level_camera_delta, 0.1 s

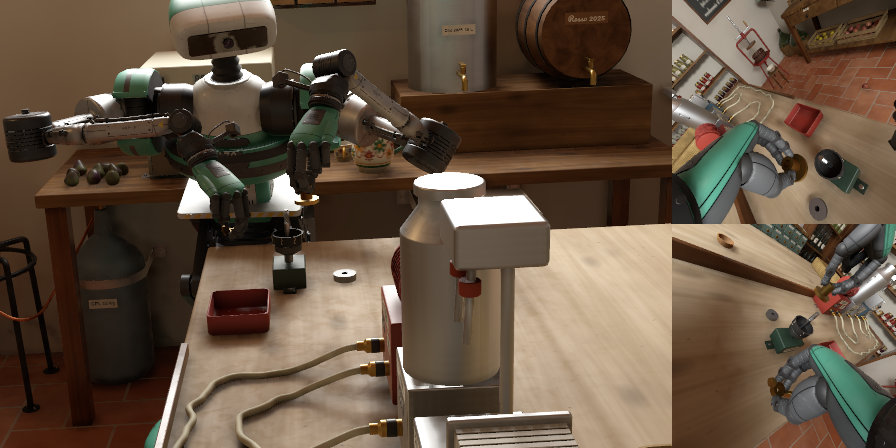R -221 567 1856, 0 100 1, 69 1 -72, 13, tips 15 29 124, 23 58 126, 7 56 125, -10 43 56, -22 42 51. L -70 452 1731, 0 100 0, 40 0 92, 13, tips 15 -32 124, 24 -62 125, 6 -59 125, -10 -42 56, -22 -41 51. Base. Camera 640, -1 29 96, 100 4 0

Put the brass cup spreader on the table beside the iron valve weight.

R500500500500500500487t502509498i499493497m500499500r500500500l501499501 L538531483500500500487t501489497i499507498m500503499r500500500l501500500 B500500500
